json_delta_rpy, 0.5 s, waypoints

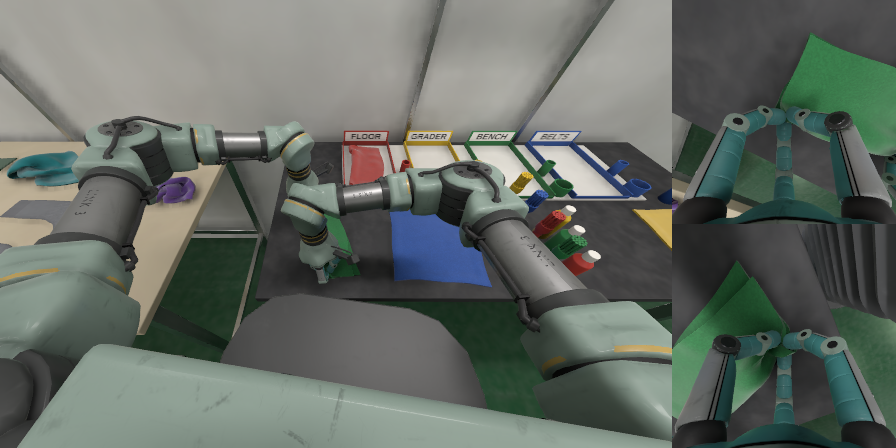R 356 76 835, -8 -13 -99, -63 78 -6, 7, tips 0 -13 143, 7 4 141, -13 8 142. L 551 164 858, 9 -3 -100, -28 -96 0, 2, tips 0 12 144, 6 -3 142, -7 -4 143. Base. Head 8 52. Camera 100 13 1381, 61 9 -79, 14 -99 0

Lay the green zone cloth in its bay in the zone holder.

{"right": {"position": {"x": 3.3, "y": -5.5, "z": -2.2}, "rotation": {"roll": 0.0, "pitch": 0.2, "yaw": -0.1}, "grip": 0.00, "thumb": {"thumb_x": 0.0, "thumb_y": 13.9, "thumb_z": -7.1}, "index": {"index_x": -15.5, "index_y": -9.0, "index_z": -10.5}, "middle": {"middle_x": 18.1, "middle_y": -10.5, "middle_z": -10.8}}, "left": {"position": {"x": 0.3, "y": -0.3, "z": -0.2}, "grip": 0.03, "thumb": {"thumb_x": 0.0, "thumb_y": -14.4, "thumb_z": -8.6}, "index": {"index_x": -17.8, "index_y": 9.6, "index_z": -12.4}, "middle": {"middle_x": 18.8, "middle_y": 10.4, "middle_z": -13.4}}, "base": {"forward": 0.1, "left": -0.1, "turn_left": 0.0}}
